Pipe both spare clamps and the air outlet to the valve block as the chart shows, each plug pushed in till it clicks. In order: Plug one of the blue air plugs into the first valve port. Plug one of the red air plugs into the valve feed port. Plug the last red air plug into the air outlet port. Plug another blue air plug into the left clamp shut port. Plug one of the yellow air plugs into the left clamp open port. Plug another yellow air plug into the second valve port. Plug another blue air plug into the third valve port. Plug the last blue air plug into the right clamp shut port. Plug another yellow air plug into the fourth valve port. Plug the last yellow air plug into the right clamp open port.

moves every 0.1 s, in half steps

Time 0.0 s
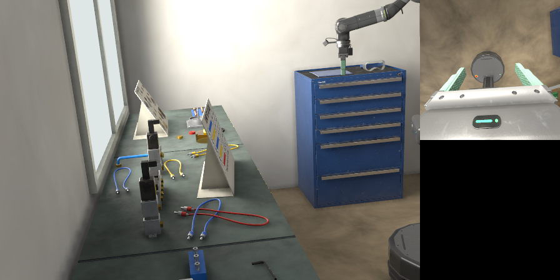C516 R660599863500600500527500596110e736507822

R502498498
R502494490500498500500
R502488478500496500500
R502474454500494502500
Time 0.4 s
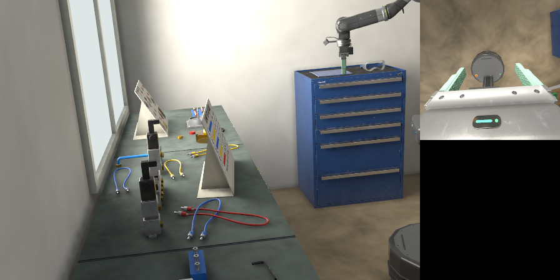C516 R660597859500600500525500597110e737506821

R503458427502490502500
R504448411502486502500
R503446405499484504500
R503444405499484504500
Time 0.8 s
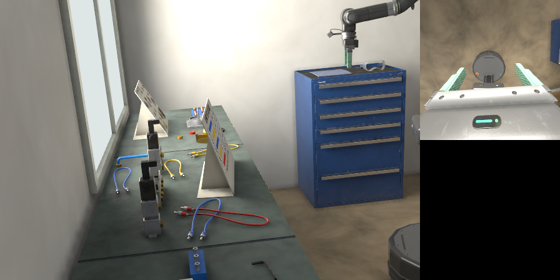C516 R660586840497600501514500599110e746504816

R503444403500486502500
R501446405500486502500
R500448409498486502500
R501456427498488502500
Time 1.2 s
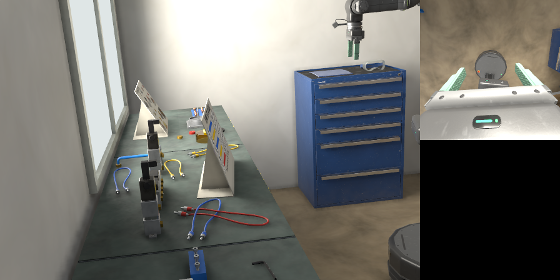C516 R660574819496600501504500600110e754504813

R501470451500492502500
R501484474500496502500
hold
R500498500498500500500
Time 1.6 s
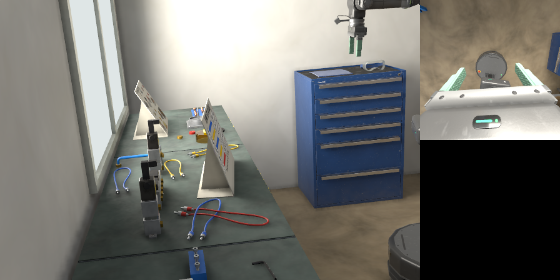C516 R660571814495600501501499600110e755503813

hold
R502500500
B501501500
B504504500
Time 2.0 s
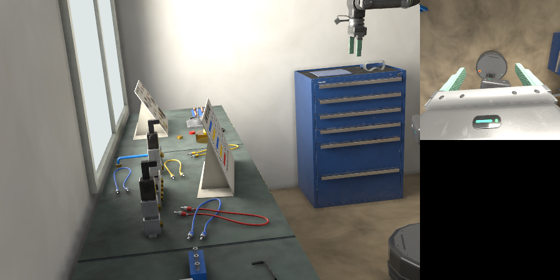C516 R660571814495600500501500600110e755503813

B508508500
B513512500
B517516500
B520520499
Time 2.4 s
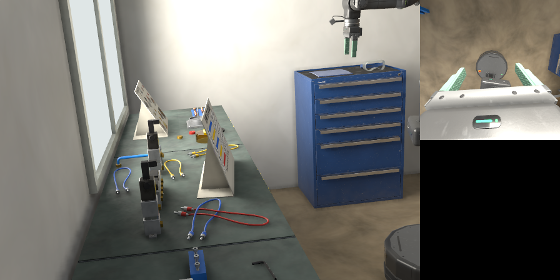C516 R652571810495600500501500600110e749503809

B524523499
B527527499
B531530500
B534533500
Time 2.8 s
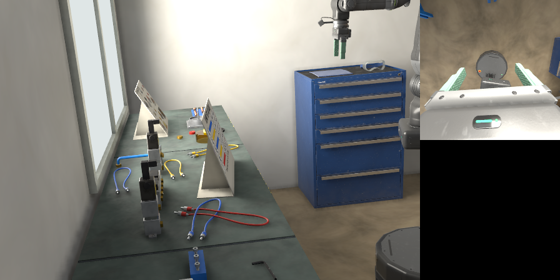C516 R637571802495600500501500600110e734503801

B537536499
B540539499
B542541499
B544543499
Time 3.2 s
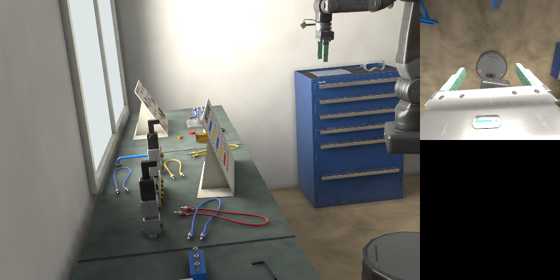C516 R615571790495600500502500600110e713503790

R500500500 B547546499
B549547499
B550548499
B550550499
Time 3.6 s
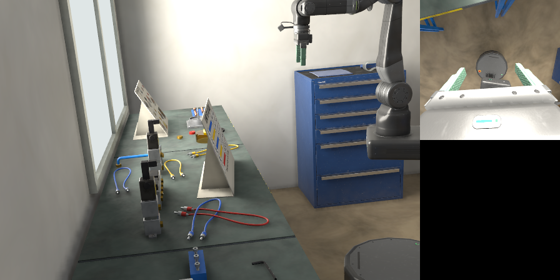C516 R588571776495600500502500600110e686503776

B551551499
B552550499
B552550499
B552550499
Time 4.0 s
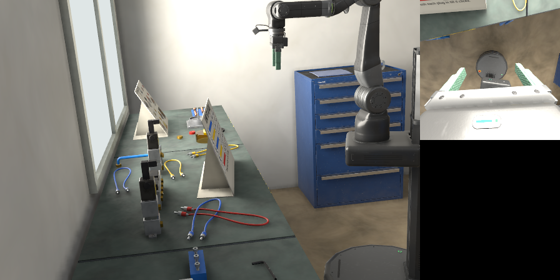C516 R560571761495600500502500600110e658503760

B551550499
B550549499
B549548499
B548547499
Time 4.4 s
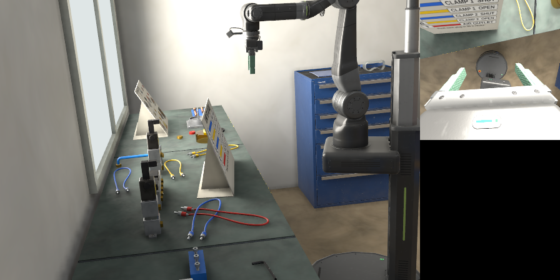C516 R532571747495600500502500600110e631503746

B546545499
B544543499
B542540499
B539538499
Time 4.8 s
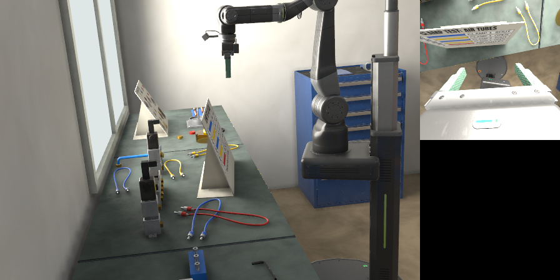C516 R508571735495600500503500600110e606503733

B536535499
B533532500
B530529500
B526526499
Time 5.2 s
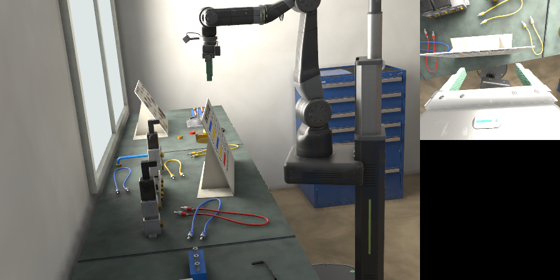C516 R491571726495600500503500600110e588503723

B522522499
B519518500
B515514500
B511511500
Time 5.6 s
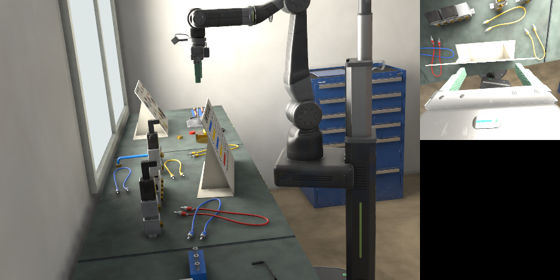C516 R481571721495600500503500600110e577503718

B507507500
hold
hold
hold
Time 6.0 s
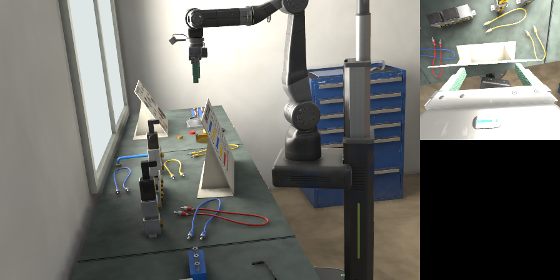C516 R480571720495600500503500600110e575503717

hold
hold
R495490491500498502460
R488484476500496502460
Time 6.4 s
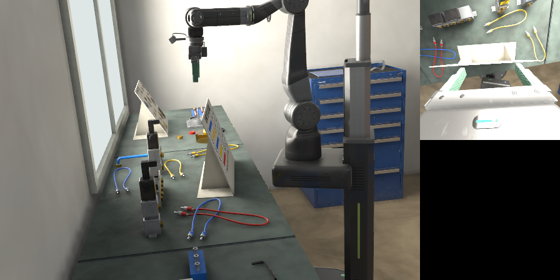C516 R479570719494600500502500600110e575503717

R476496448499492504460
R466512422497486508500
R466526407496482510460
R471538404496482510460
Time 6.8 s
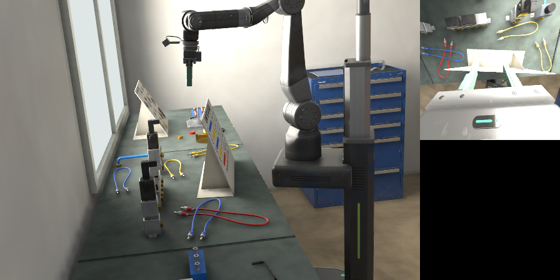C516 R472574701489599498491501600047e570504714

R475546405497480508473
R481550406497478508500
R487554407497478508500
R494556410497478506500
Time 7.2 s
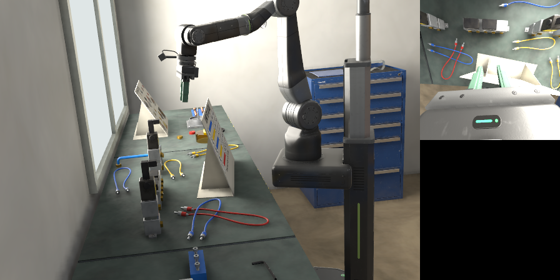C516 R468585680485599494475502597030e564505709

R500560413497476506500
R506562414497476504500
R509562416497476504500
R513564417497476504500
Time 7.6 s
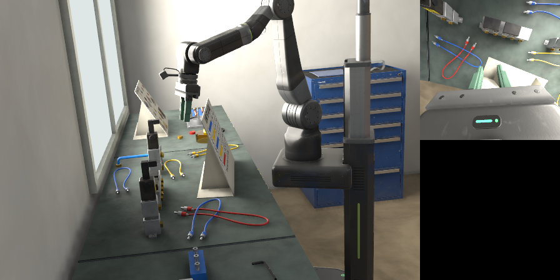C516 R469599661484598491458502591030e558507702

R517566420499474504500
R517566420499474504500
R519566420498474502500
R521564422498474502500
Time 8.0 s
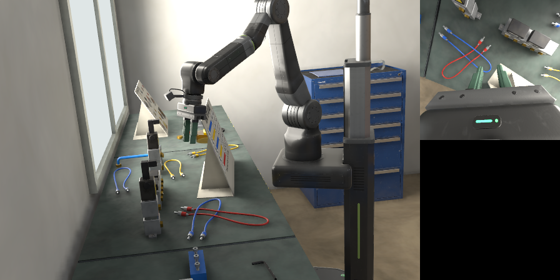C516 R473614643484598487441501581030e552510692

R520564424500474502500
R520564424500472502500
R519564422497472504500
R519562422497472504500
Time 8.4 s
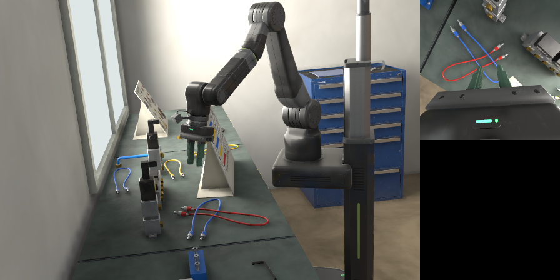C516 R476628625485598484425499567030e547516680

R517562422498472502500
R513562421498470502500
R507558420498470502500
R501552419498468502500
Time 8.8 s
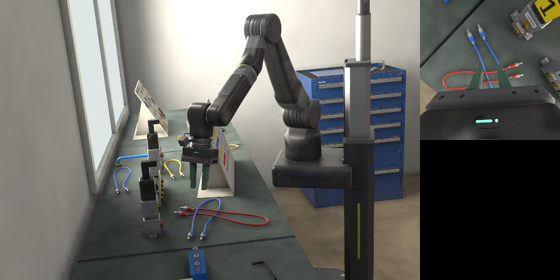C516 R478641609487597481414499550030e541525666

R489546417496468501500
R478540420494468501500
R469530430494470501500
R465522442494474501500
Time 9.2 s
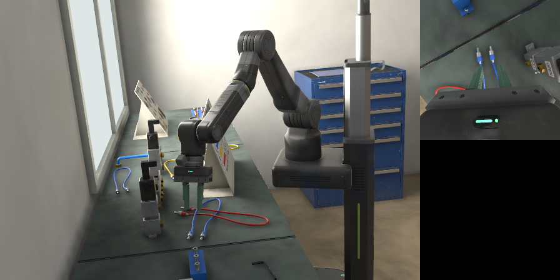C516 R473650590493597475403499526030e534537654

R473516463494482499500
R484512483496490499500
R493504495
hold
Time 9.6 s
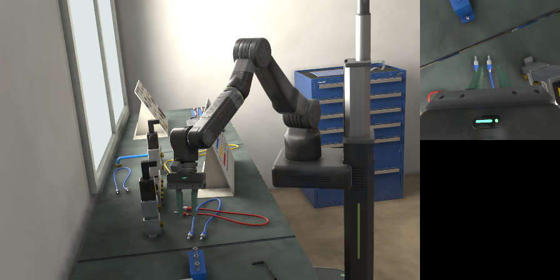C516 R469653586495596473402500519030e530542651

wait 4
R501498504
hold
hold
hold
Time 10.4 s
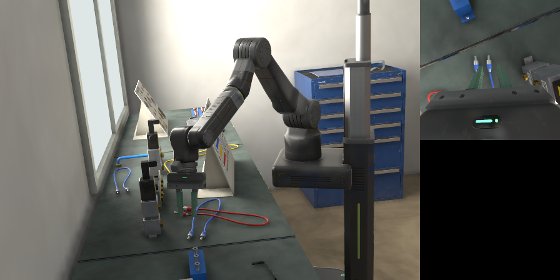C516 R469653586495596472402500519030e530542651

R504512501502502498500
R508526501506504499500
R508542501506502499500
R506548503504502501500
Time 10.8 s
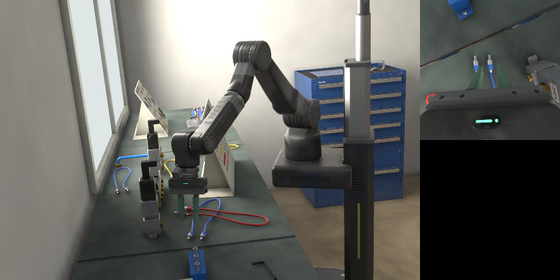C516 R470658586495597476402500521030e529545649

R502550502
R502544502500500500500
R502532502
R502516502
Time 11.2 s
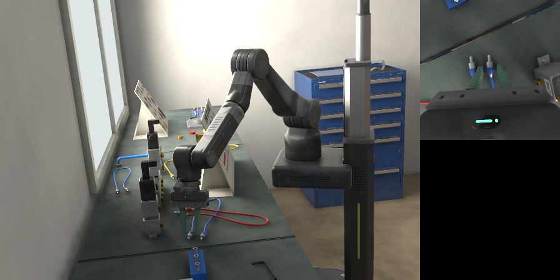C516 R471668586495597477402500521030e527550646

R502506502
hold
hold
R502498500500500500470
hold
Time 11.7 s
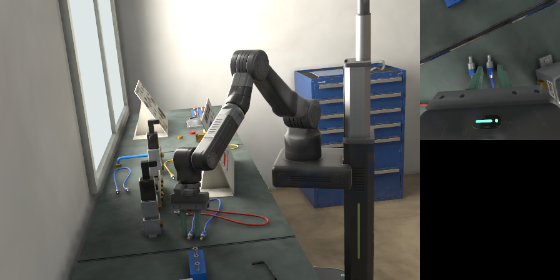C516 R471669586495597477402500521030e527551645

hold
hold
hold
hold
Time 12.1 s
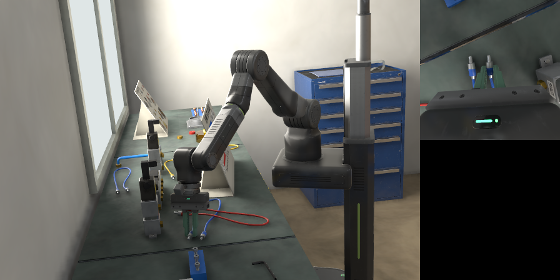C516 R471669586495597477402500521014e527551645

hold
hold
hold
hold
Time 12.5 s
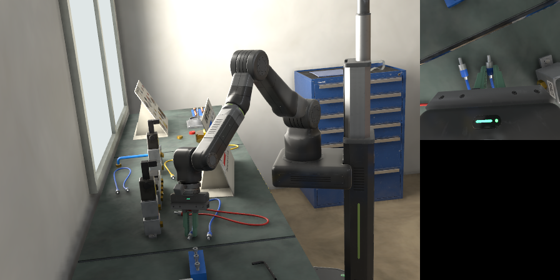C516 R471669586495597477402500521014e527551645

R501482504
R501462506500504500500
R502434512500510502500
R505412521502516502500
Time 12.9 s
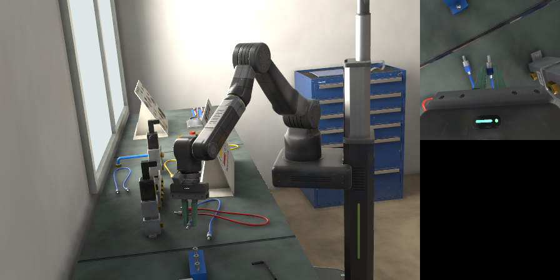C516 R471659588493597477404499527014e529546648

R507402532502522502500
R506402537501526504500
R504406541503530505500
R503408545503532505500
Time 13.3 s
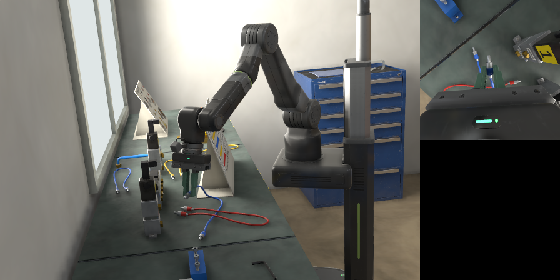C516 R472638596485597480411496546014e537532658

R498412548503532505500
R493416554503532505500
R486424563504534503500
R479432568504534503500
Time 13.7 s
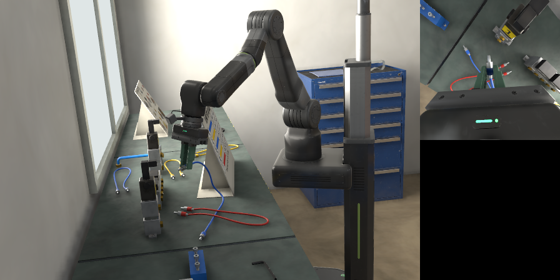C516 R469620608478597487426493567014e544522669

R468456576506536503500
R460484583505536505500
R461520581506534503500
R467548578506532503500
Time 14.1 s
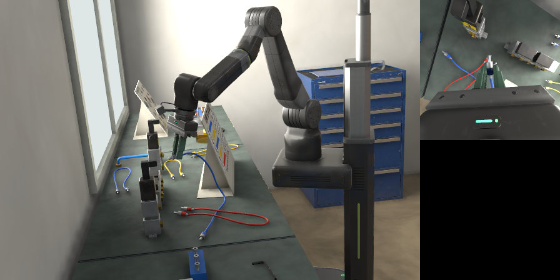C516 R462618624474597496444489582014e543519675

R479568570504532503500
R490576563504532503500
R497582556504530503500
R502588553504530503500
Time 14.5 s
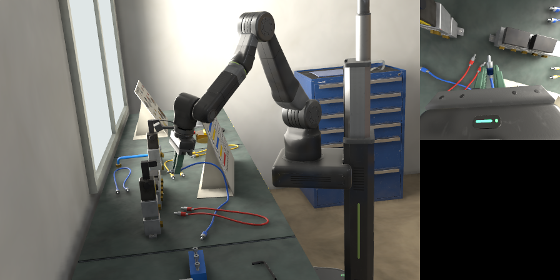C516 R459638639473596506468485594014e537523674

R502590549504528503500
R501590543502526502500
R496584536502524502500
R491574529502518500500
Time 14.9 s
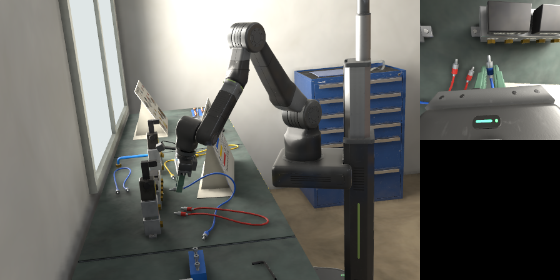C516 R458657648474596514487483598014e528530669

R489552517500510500500
R489528506500506502500
R493510503
R500502502500500500500
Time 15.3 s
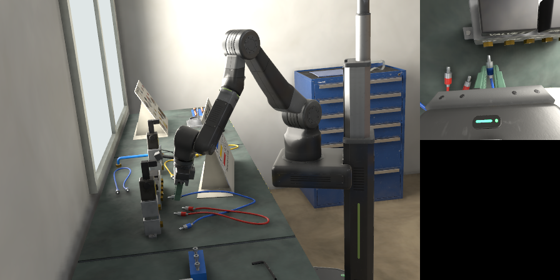C516 R456663649474595515491483598014e523536666

hold
hold
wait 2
R494496499
R488496500
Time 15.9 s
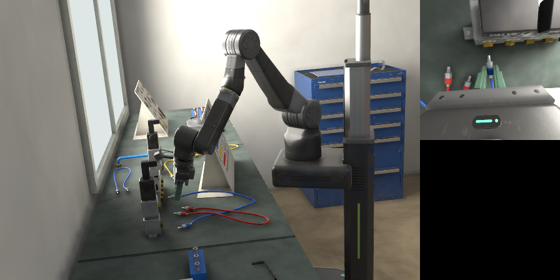C516 R455663649474596515491483598014e522536666

R486498500
R486498500
R486498500
R484498499
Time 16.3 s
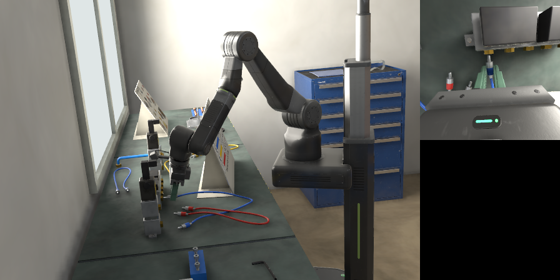C516 R452663649474596515491483598014e521537666

R484498499
R480496499
R478496498
R478496498
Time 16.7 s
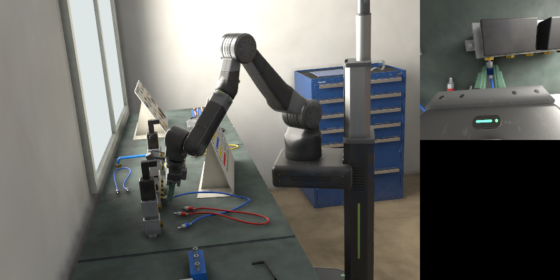C516 R449663649476596515491482598014e519539666

R478496497
hold
hold
R494496499
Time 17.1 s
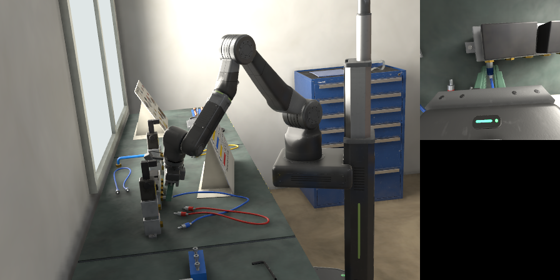C516 R448663648476596515491482598014e518540666

R502496500499498504512
hold
R502496500
hold
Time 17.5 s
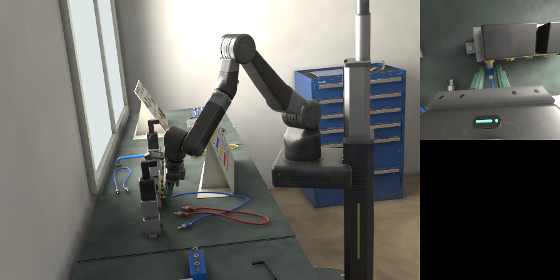C516 R448663648475596515491482598026e519539666

R504496503
R510482502
R518464501498504500500
R535438494496510499500
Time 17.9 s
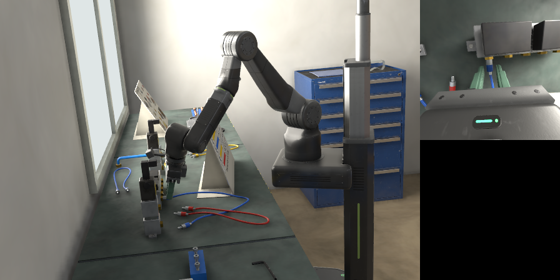C516 R450659648475596515492483598026e521536668

R551424484492518497504
R558442467486532496500
R558472453483544495500
R552502452483544495500
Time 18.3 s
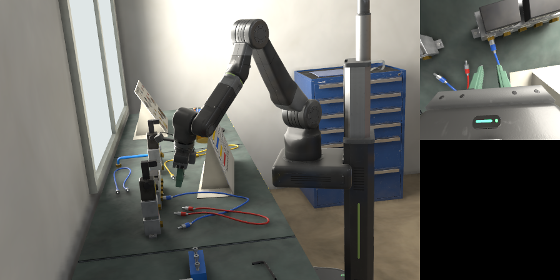C516 R462647641480597511514492599030e531528670

R545520461485538495500
R528528476488524498500
R514524490494512499500
R507514497
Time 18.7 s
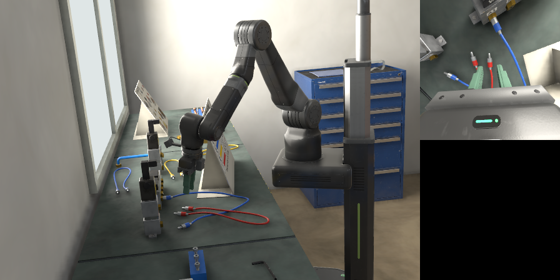C516 R468653635483598506534500594030e532529666

hold
hold
hold
R499512504498500498500
R499528504
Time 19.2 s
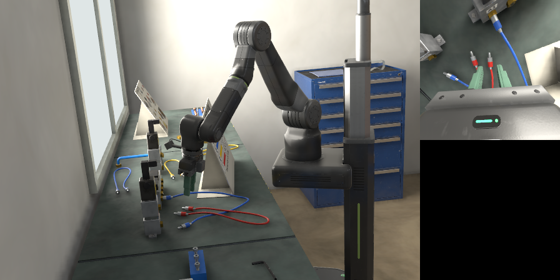C516 R468654635484599506534500594030e532530666

R502542502498500498500
R502548502
R502548502
R502542500
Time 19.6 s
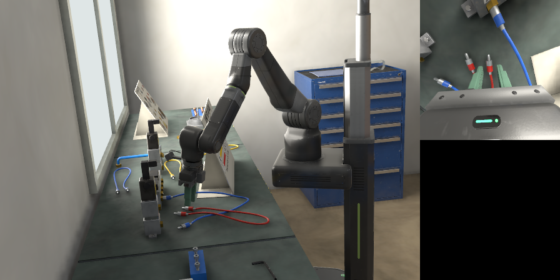C516 R468663635485599505534500594030e527535662

R502530500
R502518502
hold
hold
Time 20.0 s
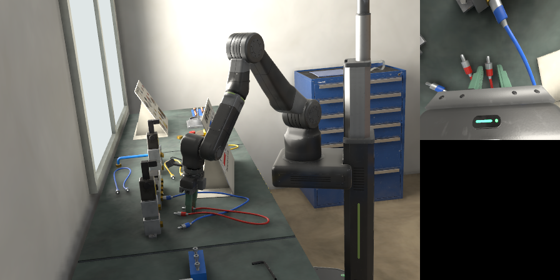C516 R468670635485599505534500594030e525538660

R500498500500500500470
hold
hold
hold
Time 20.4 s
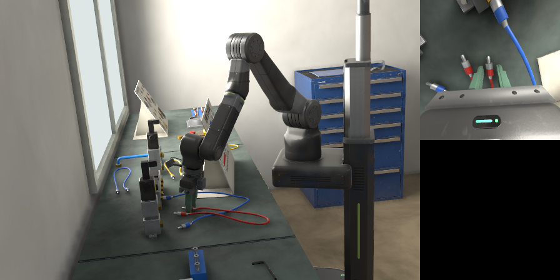C516 R468670635485599505534500594017e525538660

hold
hold
hold
hold
R502482502
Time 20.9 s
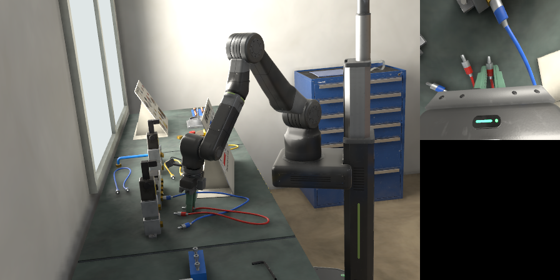C516 R468669635485599505534500594014e525538660

R497462504498500498500
R484440514492498489500
R470430526487496482500
R459436544483488477500
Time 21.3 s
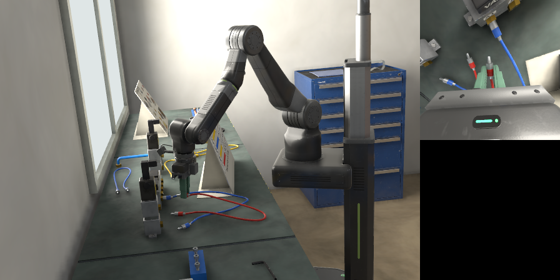C516 R463656639495600498531504595014e526533668

R452448559483478479500
R454458572484470485500
R463464581485466494500
R474474589486466502500
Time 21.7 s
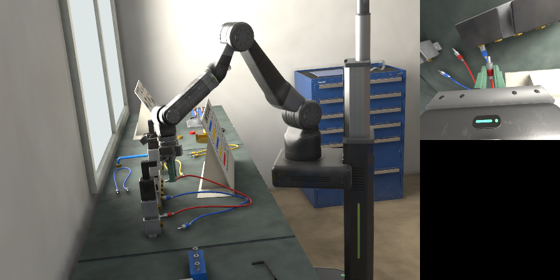C516 R454648655505599486510514599014e519530682

R485484595485470506500
R494500598484476510500
R504514602484482514500
R510530599485492516500
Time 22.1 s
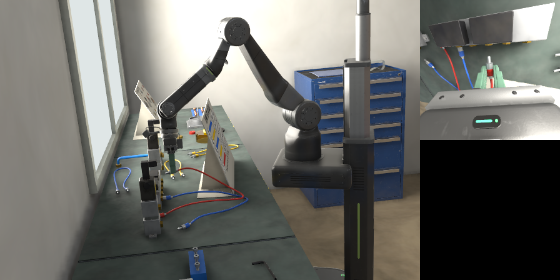C516 R453649677500597474492526596014e518526695

R513542593485500518500
R508552578487504516500
R500552561490506513500
R492542535495504507500
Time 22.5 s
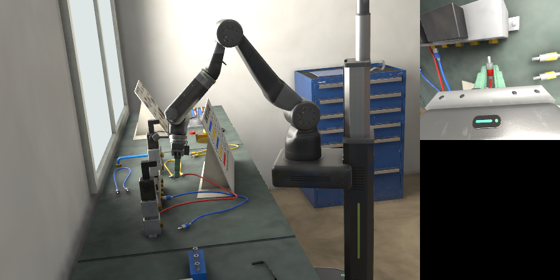C516 R453661692489593465492534594014e513528706

R488526514497502504500
R491512503
hold
hold
